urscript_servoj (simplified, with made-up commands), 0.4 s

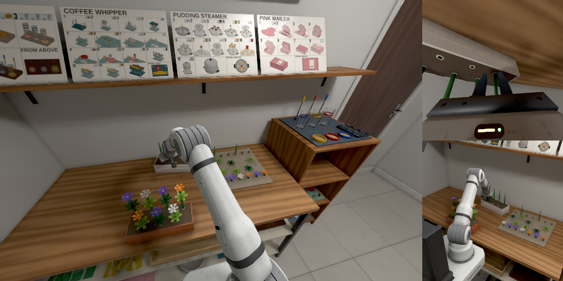R joints -20 50 80 5 20 -7, 762 266 115, 46 20 -86, -40 92 0, 26. Torso joints 536. Base. Camera 10 132 765, 81 -18 -56, -21 -98 0
servoj([-0.3525, 0.8693, 1.3941, 0.0841, 0.3534, -0.1292])
rq_move(196)
set_torso([0.536])
set_base([0.000, 0.000, 0.0000])

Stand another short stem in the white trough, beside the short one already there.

servoj([-0.2329, 0.7452, 1.6463, 0.3261, 0.2386, -0.4509])
